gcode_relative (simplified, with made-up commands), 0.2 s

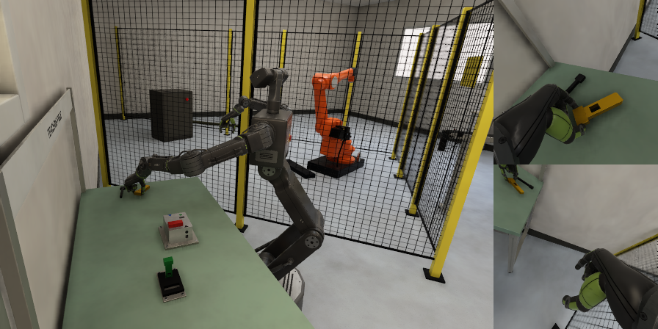R 365 -358 233, 0 -1 -100, 97 26 0, 40, tips 15 9 124, 15 84 125, 6 43 74, -10 40 66, -21 39 60. L 641 259 21, 1 -25 -97, -100 -4 0, 19, tips 15 -23 124, 16 -69 125, 6 -44 69, -10 -40 62, -21 -40 56. Base. Camera -181 1464 680, 20 -92 -33, -97 -23 5

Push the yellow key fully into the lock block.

T1 G91 G1 X0.0 Y0.0 Z0.0 A0.0 B0.0 C0.0 S40.2
T2 G91 G1 X0.2 Y0.2 Z29.2 A0.0 B0.0 C0.0 S3.5
T2 M100 (middle) 0.0 0.0 -1.8
T2 M100 (ring) 0.1 0.1 -2.5
T2 M100 (little) -0.7 0.1 -1.1
